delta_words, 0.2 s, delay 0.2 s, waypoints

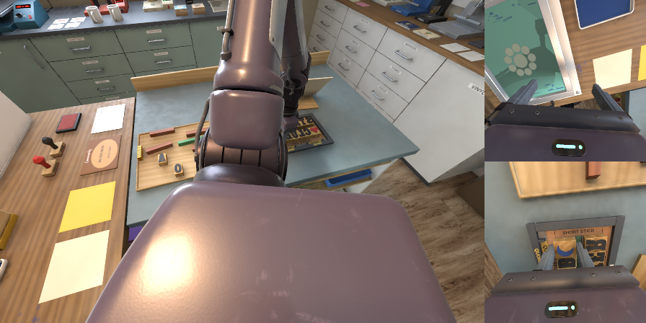R 146 529 512, 0 100 0, -28 0 96, 41. L -458 386 -106, 0 100 0, 9 0 100, 110. Base. Head -85 53. Camera 1423, 0 80 60, 100 0 0

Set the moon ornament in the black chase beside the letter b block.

R right 2 down 6 cw 1 open 6 L right 0 tipaway 0 B499500499 E501500
